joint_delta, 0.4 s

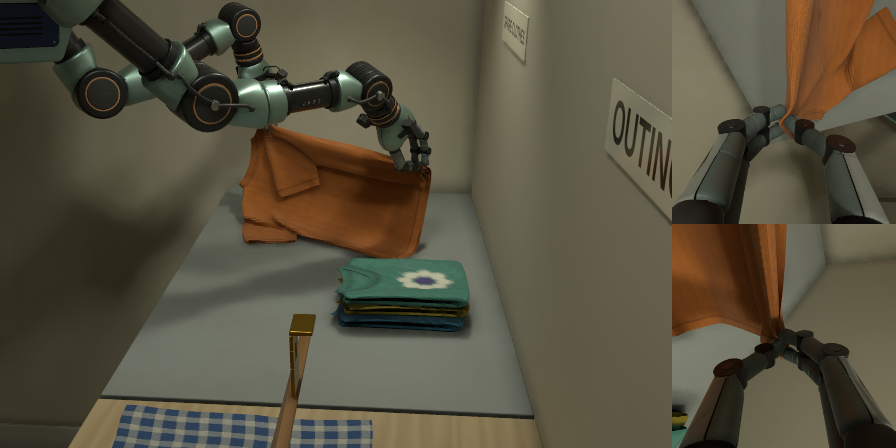R joints 41 -8 53 8 -51 -26, 771 -103 185, 65 25 -72, 64 33 70, 0, tips 0 -7 145, 12 4 146, -12 5 146. L joints 24 -7 95 -14 -100 25, 594 231 209, 31 13 -94, -83 -45 -33, 0, tips 0 8 145, 12 -5 147, -12 -6 147. Torso joints 836. Base. Camera -135 -1508 628, 43 84 -33, 89 -45 2

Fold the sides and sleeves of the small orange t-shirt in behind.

R501488459484610512500t500524485i500481490m500481489 L536515446508506504500t500475485i500520489m500521488 B500500500
